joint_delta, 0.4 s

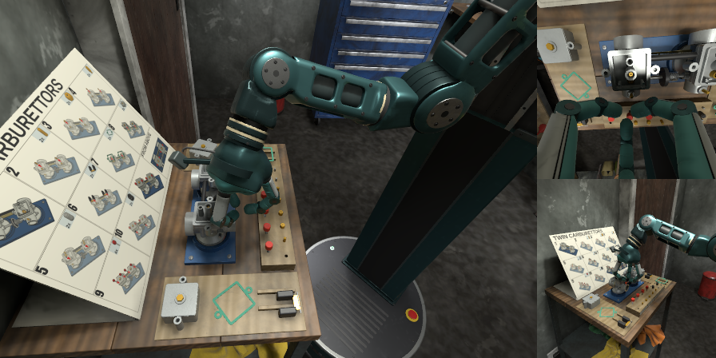R joints 37 14 91 32 -80 128, 450 -206 100, 1 0 -100, -96 -29 -1, 15, tips 0 -16 136, 14 8 136, -14 8 136. Torso joints 836. Base. Camera 657 40 520, -52 -46 -72, -72 69 8

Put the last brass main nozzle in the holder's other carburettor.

R471375560506550465500i500501500m500500500 B500500500
